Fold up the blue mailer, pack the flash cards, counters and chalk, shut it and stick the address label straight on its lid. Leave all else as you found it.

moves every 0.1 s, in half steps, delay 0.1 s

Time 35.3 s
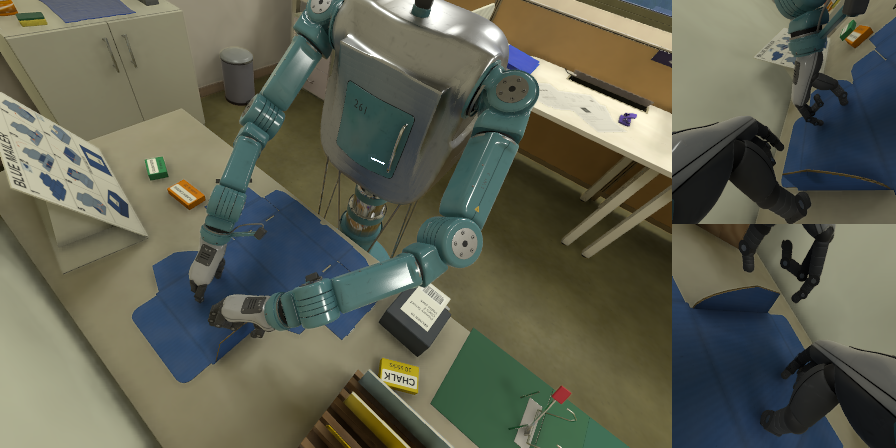C550 R450684338490599503466499406033t515514624i515580626m506544571e469626431 L472667308474596488596524489046t516494622i515410624m506456574e572617337

R498444500t499489500i500510499m500500504 L487504532506464486500t500502500
R488430506496492502500t499491496i499506491 L487504532506464484500t500502500e476502512
R468450517492482506500t500497490i500499483 L485502530506464484500
R450480525488474508500t501507484i501493484 L485502528504464486500
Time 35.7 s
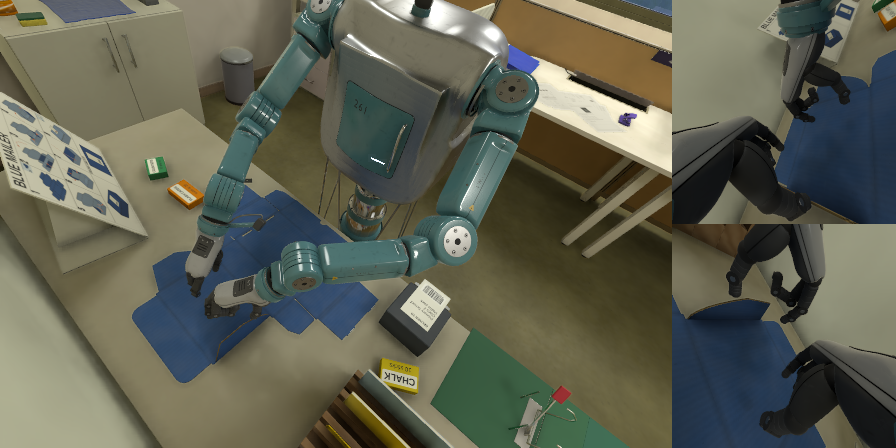C550 R449675338488599502468498405040t515509623i515585624m506543572e466625433 L470667315488599488598514515047t515495623i515410624m506456574e569618339

R445500527486470510500t500506489i500498493 L485504530504464486500
R445508527486468510500t500504492i500498497 L489518528504468486500
R447510527486466510500t499501499 L492544520504478490500
R446510525486468510500t500506500i501493498m500500498 L496566510502488494500
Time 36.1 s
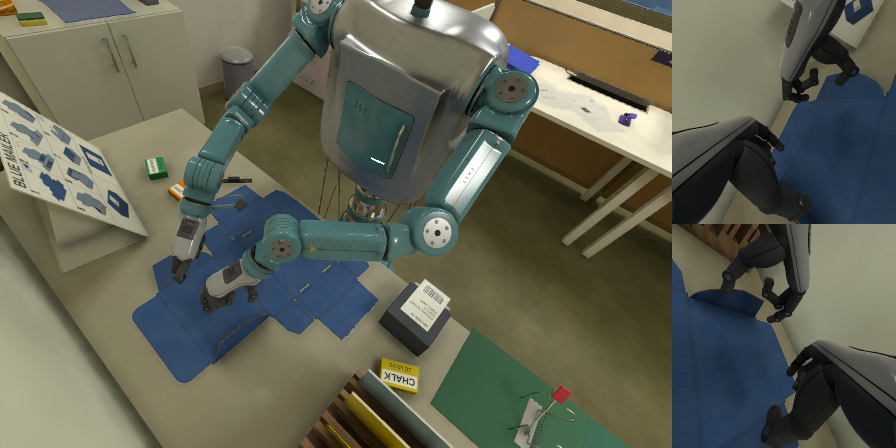C550 R437673343482598490489488401031t516515609i515579610m506544574e457625443 L467669321501599489592503539048t515496623i515410624m506456574e561619344

R444510525486468510500t500500499i500500499m500500501 L498570504
R444514525486468510500t501507497i501495498m500500499 L500564502500500498500t500502501i500498501
R447528527486470510500t501498498i500503500m500500501 L504554502502500496500
R458542521488478508500i500502500 L504538502
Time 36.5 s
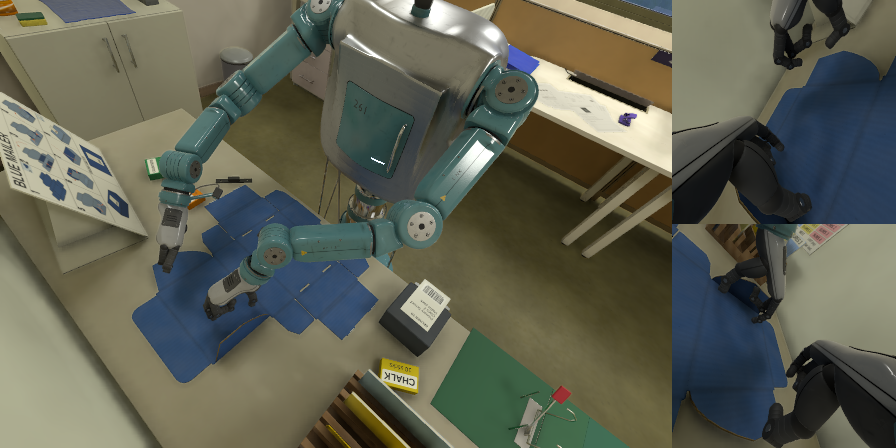C550 R426675348479595475514478403026t516518608i516575608m506544574e450622450 L467682323505599490590499544048t515496623i515410624m506456574e557621350

R476560508494488504500 Li501498501
R494560498 L508528500i502498501
R500536496 Li503497501
hold
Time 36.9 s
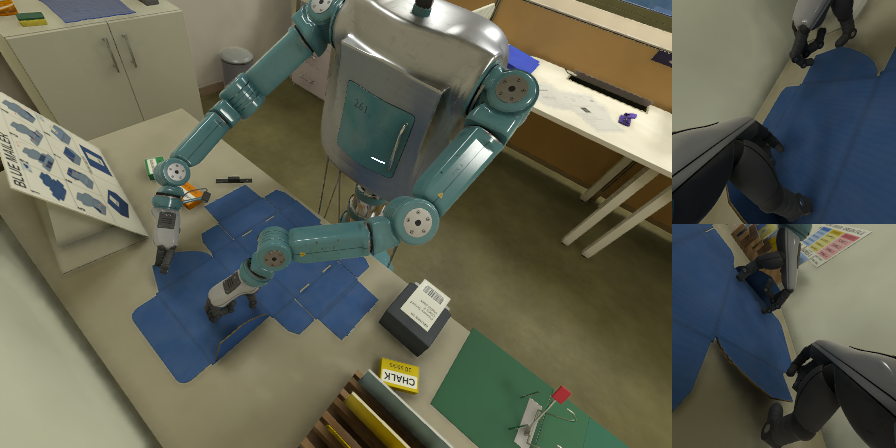C550 R420685351479592468524473407029t516517607i516577608m506544574e454623447 L466684323504599490590500544050t514498624i513411625m506456574e556621351

R496502498500500500500 Li504496501
Li504495501
hold
R506504490 Lt501499501i504494500
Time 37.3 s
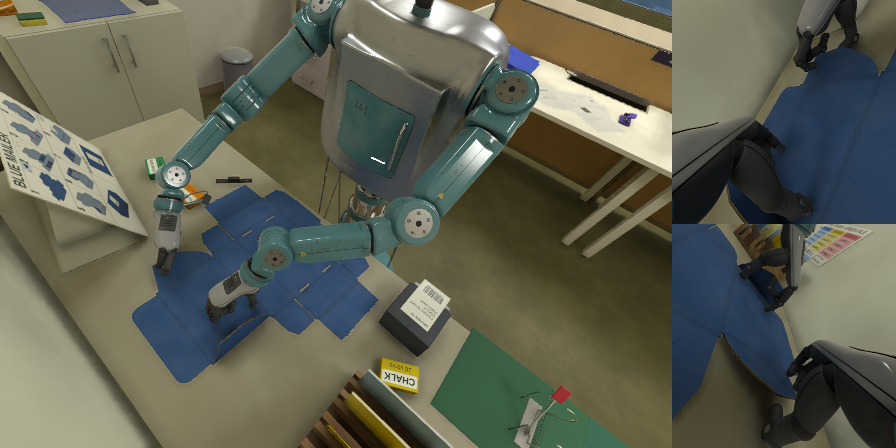C550 R420686351479592468524473407029t516516607i516577608m506544574e454624446 L466684323504599490590501544050t515498624i514412626m506456574e556622351

R520504478 Li504493499
R527494469498500496500 Lt500498501i503492499
R529474469494498490500 Lt500494500i501500500m500500499
R527458473490496484500 Lt501488500i501507501m500500497
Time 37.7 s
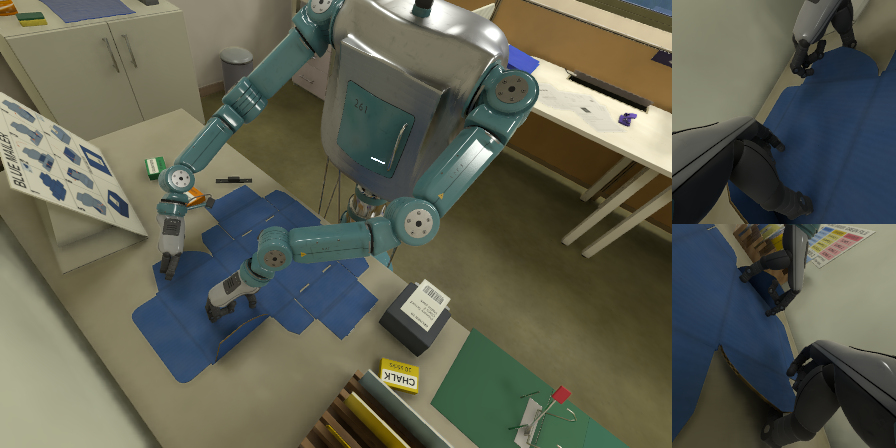C550 R424686347479592467524472407029t516516607i516577608m506544574e455624444 L466684323504599490590500544050t515498625i515410626m506456574e556621351

R529452471486496478500 Lt501482499i501514500
R535460465486502476500 Lm500500497
R539474457490512476500t500501499e508498486 Lt502487500i502510500m500500497
R539492455498518478500t500502499e510496480 Lt502494501i502507501m500500497
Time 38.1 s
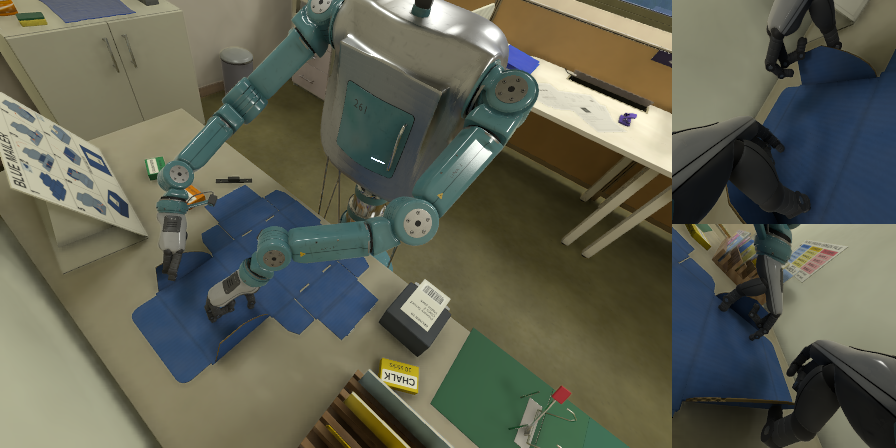C550 R431677341492591459521461410030t516515608i516577608m506544574e456624444 L466684323504599490590500544045t514494624i514411626m506456571e556621351

R537510455504522480500e515496470 Lt502498501i502504501m500500497
R529526461510524486500e517494468 Lt502501500i502502500m500500497
R521530470512522492500t501501499e517490466 Lt502503500i502501500m501500497
R514530478514518496500e515488466 Lt501504500i501499500m500500499
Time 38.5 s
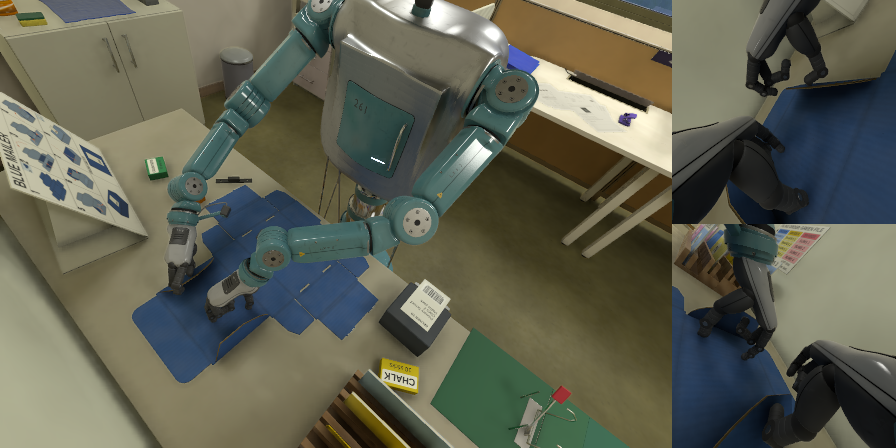C550 R439678333499592460502460408029t515517607i516577608m506544574e458623438 L466683323505599490590500544042t514491625i514412626m506456568e555621351

R508528486516512498500 Lm500500501
R504524488516510500500t501499500 Lt501505500i501499500m500500503
R502522490514508500500 Lm500500503
R500518492510506500500t501498500 Li501498500m500500503
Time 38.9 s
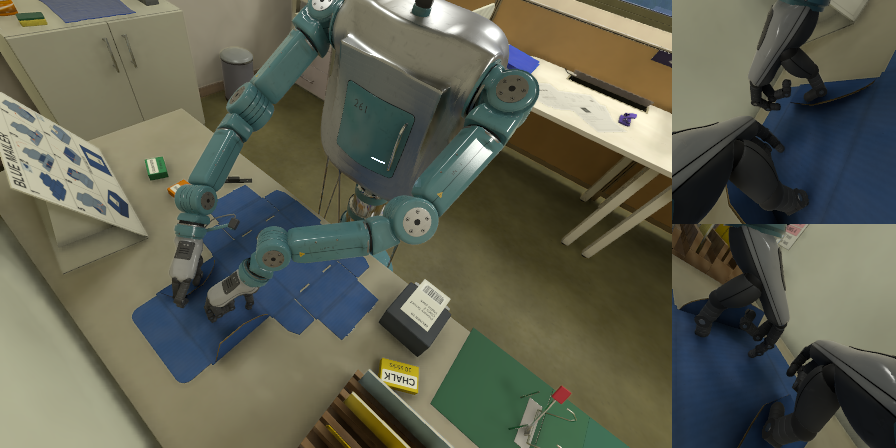C550 R441683330497596471492470405027t516518606i516577608m506544574e462620432 L466684323505599490590500544042t514491624i514411625m506456568e555621351

R500510496506504500500 Lt501506500
Lm500500502
Rt501498500 Lm500500502
R498504498
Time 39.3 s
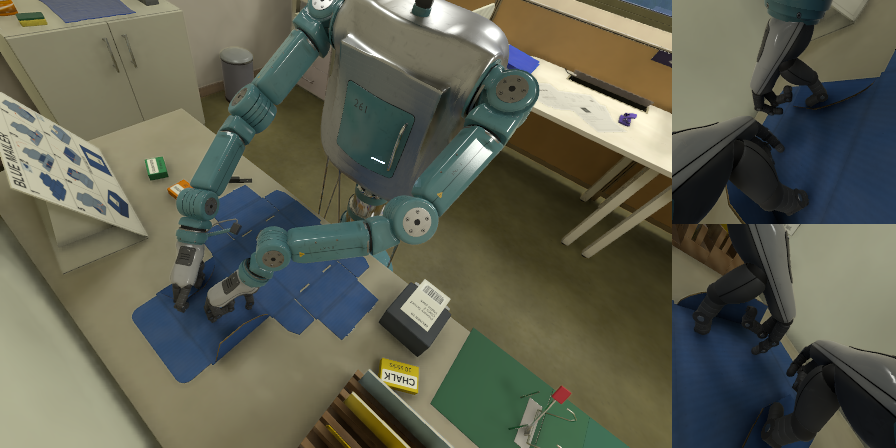C550 R442685330497597475488475404028t516517606i516577608m506544574e463619429 L466684323505599490590500544042t514491624i514411625m506456571e555621351

hold
R498498500496496500500
R494484506488490500500t500499500
R488472514482484500500 Lm500500501
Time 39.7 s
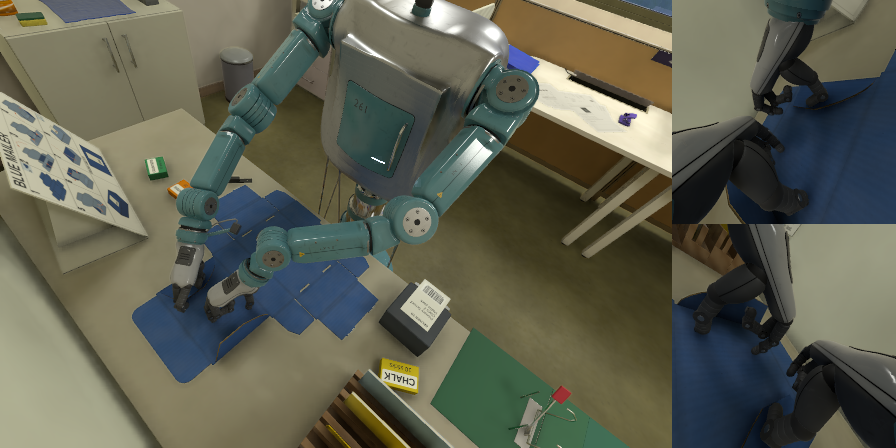C550 R442684330497597474490474404029t517516607i516577608m506544574e463619429 L466684323505599490590500544042t514491624i514411625m506456572e555621351

R482468520480480502500t499499500
R480470524482478506500
R477474526486476508500
R475484529492472512500
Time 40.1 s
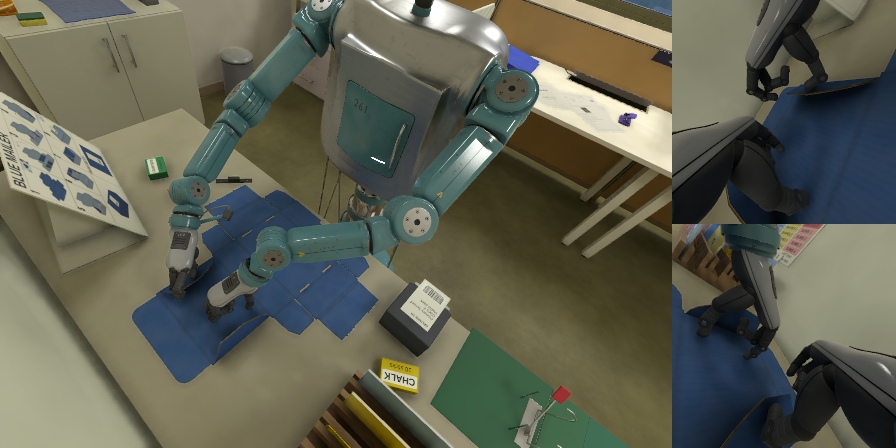C550 R439678333499592462503462408030t516516607i516577608m506544574e458622438 L466684323505599490590500544042t514491624i514411625m506456573e555621351

R473494527500472514500
R475502527508474516500t500501500
R474508525512476518500
R478510518512480514500
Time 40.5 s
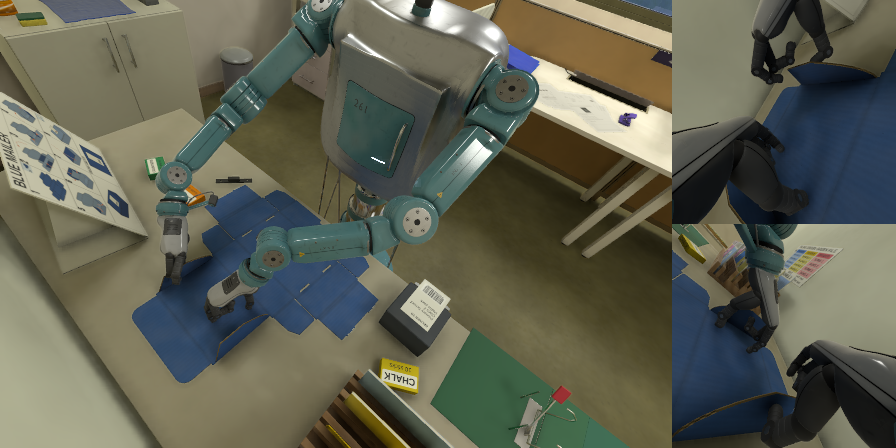C550 R434675340497592460524462411030t516516607i516577608m506544574e455621441 L466684323505599490590500544042t514491624i514411625m506456573e555621351

R488506508
hold
hold
hold
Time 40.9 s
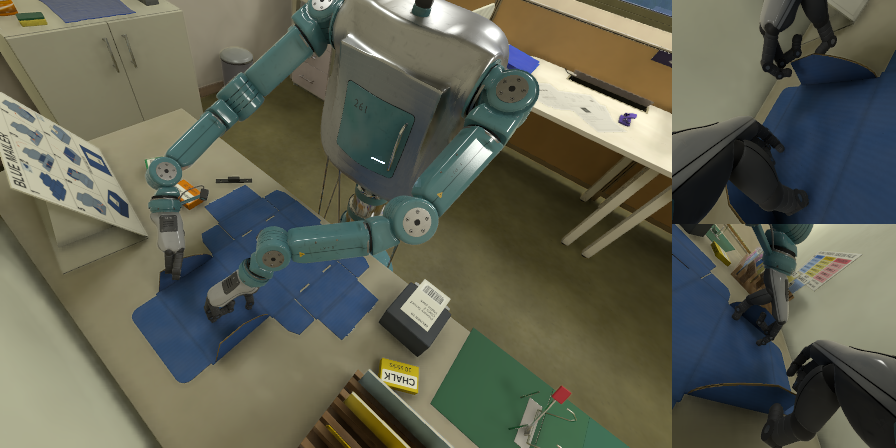C550 R431676342495593465535468412029t516516607i516577608m506544574e454619439 L466684323505599490590500544042t514491624i514411625m506456573e555621351

hold
hold
R498506496
hold
hold
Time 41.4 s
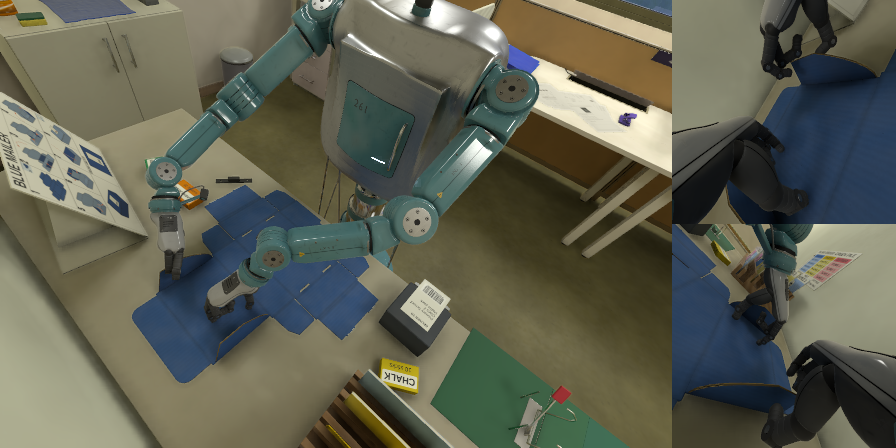C550 R431676342495594465534469411029t516517607i516577608m506544574e454619439 L466684323505599490590500544042t514491624i514411625m506456573e555621351

hold
R498500496498496512500t501506499i500496500 L504526504
R496498496494492524500i500495500 L496522506
R496496496491490530500 L496520506500500498500i502498500m500500501
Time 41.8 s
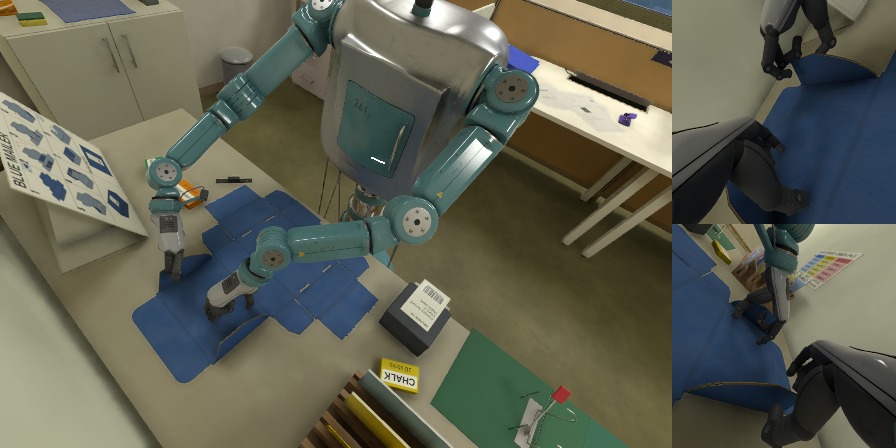C550 R431676342492593464536469412028t516517607i516577608m506544574e454619439 L466684323505599490590500544043t514492624i513412625m506456573e555621351

R494496496491490532500i500495500 L498516506t502502500i502498500
R496496494491488534500i500495500 L502512504502502500500t501501499i502498499m500500501
R496496494489488536500t500501500i501495500 L502508504i503498499
R496496496489488536500t499498500i500499499 L504504502i503498499
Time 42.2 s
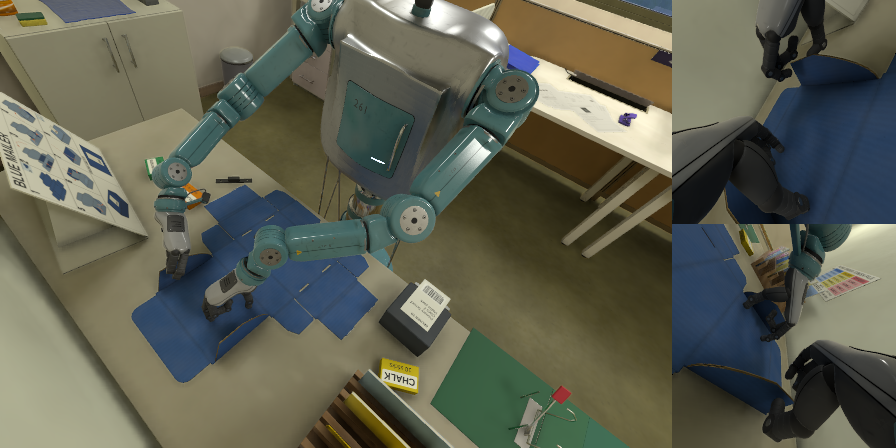C550 R429675341474587457550474417019t517523606i517570608m506544574e453621444 L465684323504599490590501544047t512495624i514412625m506456574e554621352

R496496498491488534500t500504499i501495498m500500498 L504496502t502501499i502499499
R496494496491488534500t501504500i500499500m500500501e496504514 L506472508
R496494496489488534500t500503500i500497500m500499500 L510448520t502501500
R496496496489488534500t500500501i499502502m500500501 L529458545502504502500i499501501e548516477
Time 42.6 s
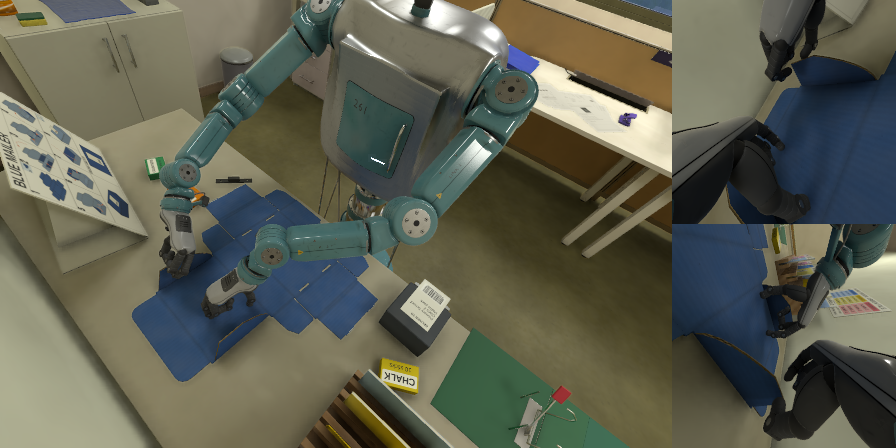C550 R428673340457574448562483424015t517525606i518566606m506544573e453623447 L465682324505599490590500543048t514496623i516410623m506456574e556621350

R494496498489490534500t500501500i500499500 L547484571506506502500t501500501
R496496498491490534500i500501500 L556500585506508502500
R494502498491490532500i500499500 L556502587506508502500
R496520498494492522500i500498500 L556502589506508500500
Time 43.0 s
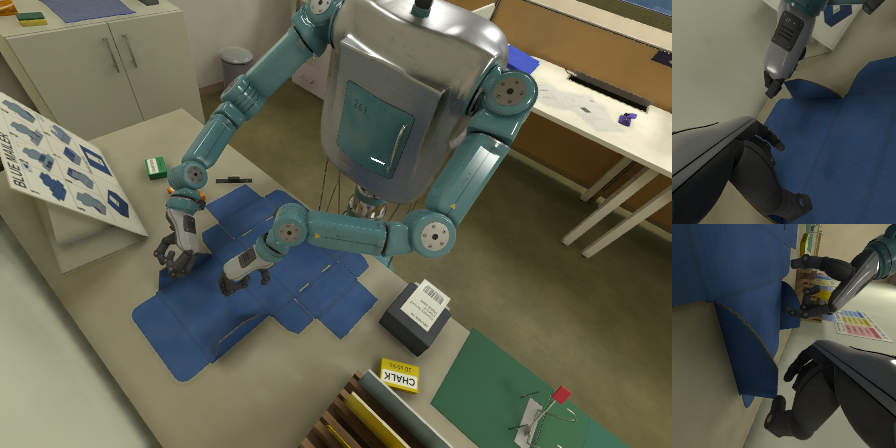C550 R426671339445557439571494430013t517526606i517566607m506544574e454625449 L474676337503600492592501540048t515496623i515411624m506456574e568627348

R498536498496496510500t501504499i501495499m500500498 L556502587506506500500
R502530498t500501500i500499500m499500500 L556502587506506502500e548524511
Rt500501501m500500501 L556502587506508502500
L554504587506508502500
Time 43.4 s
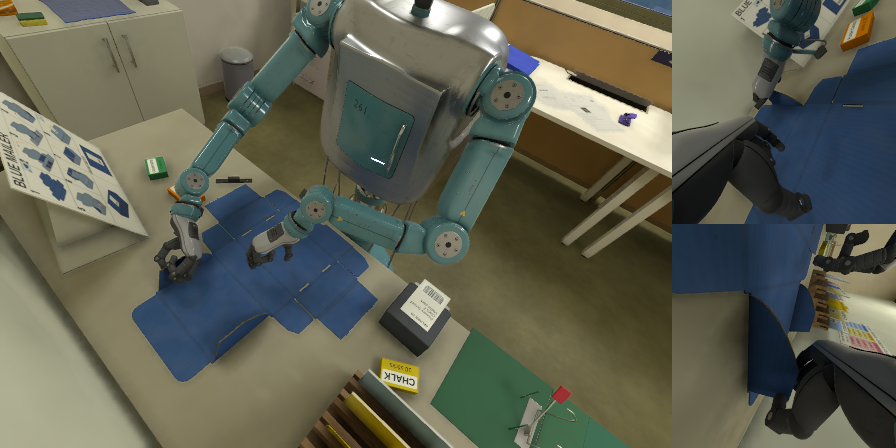C550 R426676338442550435574499433009t517529605i518563607m506544573e458628447 L485676356501600496593501536048t515496623i515411624m506456574e579633350

L550510581506506500500
Ri500501500 L535530555504504500500
L519548528t500501501i500498501
L508552510502502496500
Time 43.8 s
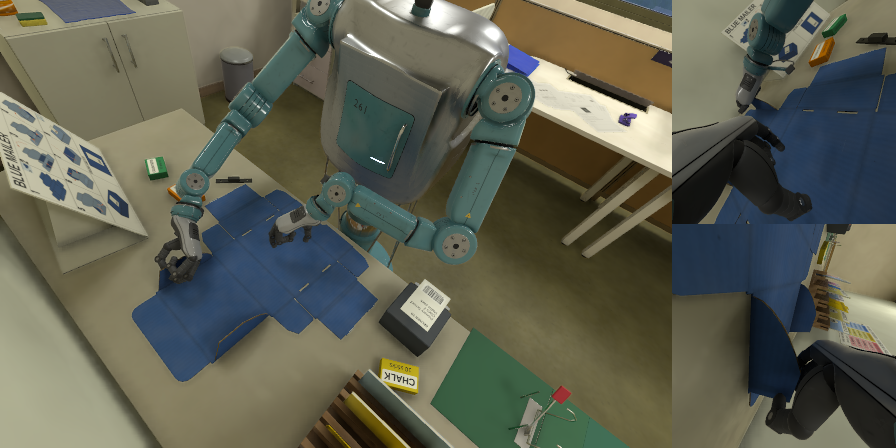C550 R426676338442550435574499433011t517529607i517565608m506544574e459628447 L495679372499600499595501531048t515496624i515411624m506456574e587638354

L506542504502502494500t500501501
L506528500
L506528500502500494500i501498500
L506528500t500501500
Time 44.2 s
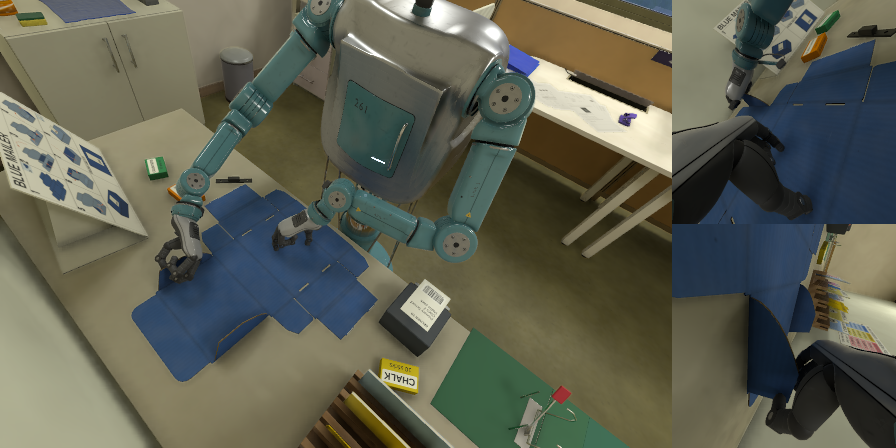C550 R426676338442549435574499433011t517529607i518566608m506544574e459628447 L496684373500600500595500530049t515497624i514410625m506456574e588639356

hold
Li502497501
hold
R496500500 Lt501501500
Li503496500
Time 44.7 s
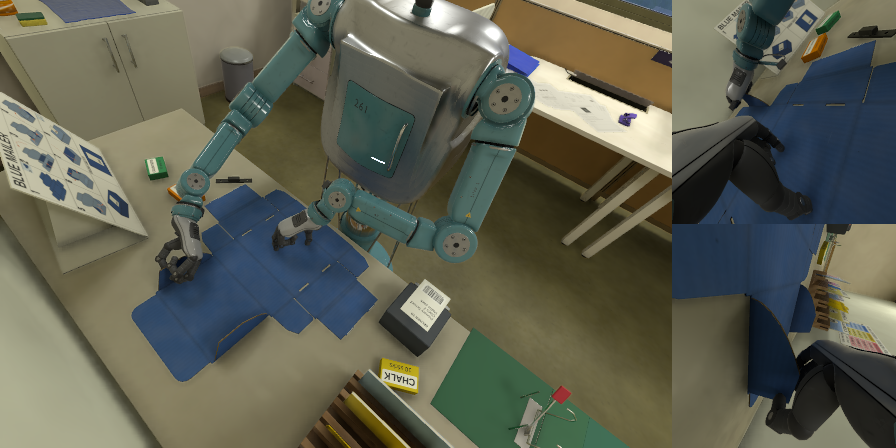C550 R426676338442550435574499433011t517529607i518566608m506544574e459628447 L496684373499600500595501531049t515497624i514410626m506456574e588639356

hold
Li503495500
hold
Li503495500
Rt500505500i500495500 Li503494500
hold
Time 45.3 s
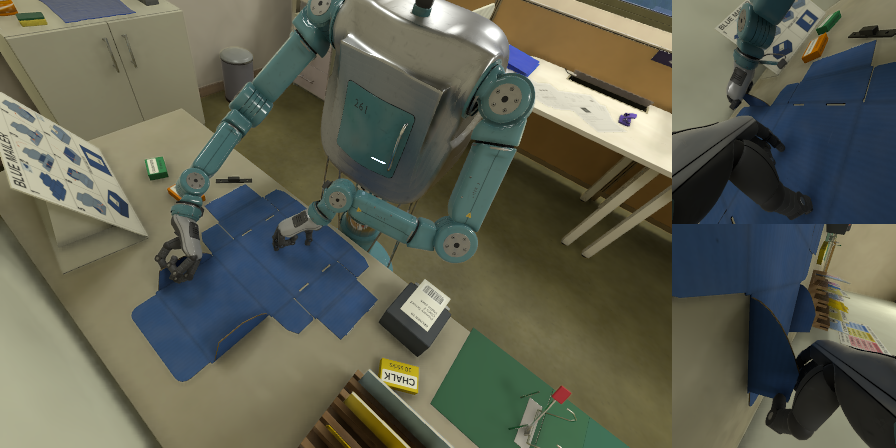C550 R426676338442549435574499433011t517529607i518566608m506544574e459628447 L496684373499600500595501531049t515497624i515410626m506456574e589639356

Lt500502500i503494499
Ri501495500
Ri501495500 Li502493499
Rt501501499i501495500 Li502495500
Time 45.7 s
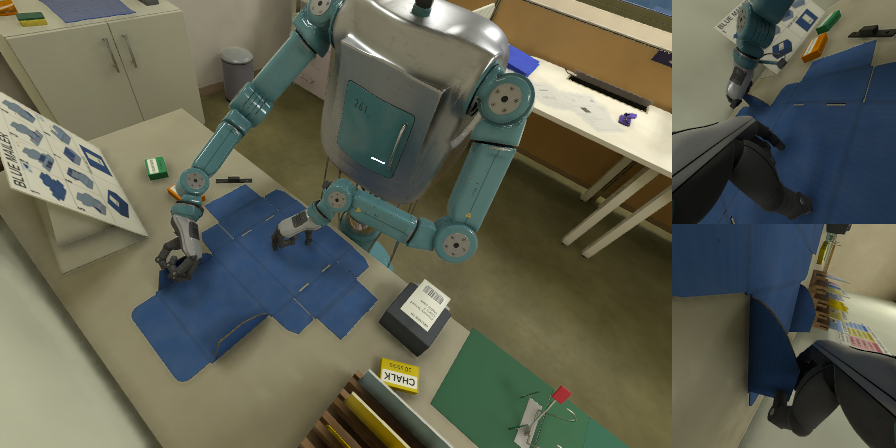C550 R425676339442550435574499433003t517533607i518560608m506544574e458628447 L496684373500600500595500531050t515497624i516408625m506456574e588639356

Rt500502500i500495500
Rt500503500i500495500
Rt500504500i500495500
Li501495500
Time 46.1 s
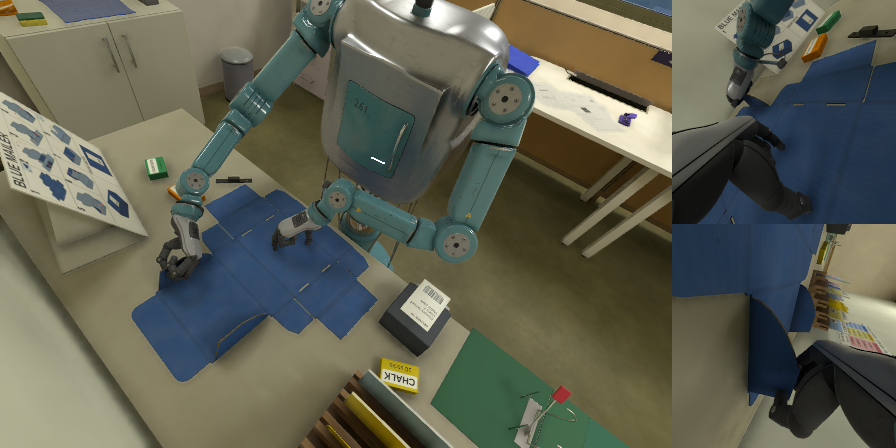C550 R425676339442549435574499433000t517535607i519554608m507544574e458628447 L496684373500600500595500531050t515497624i516408625m506456574e588639356

Rt500504500
Rt501502498i501497498m500500499
Rt501506495i501493495m500500497 Lt501503500
Rt501509494i502490493
